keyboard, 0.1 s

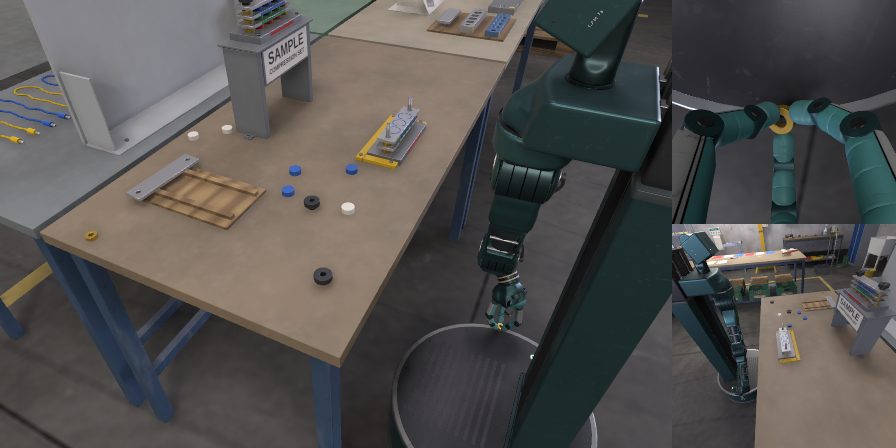R 483 1175 896, -7 98 -20, -65 11 75, 15, tips 0 -13 151, 12 7 152, -18 10 152. Base. Camera 1442, -1 65 76, 100 2 0

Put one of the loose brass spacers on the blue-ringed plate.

> f1 w1 thumb 0 -4 1 index 4 3 1 middle -3 2 0
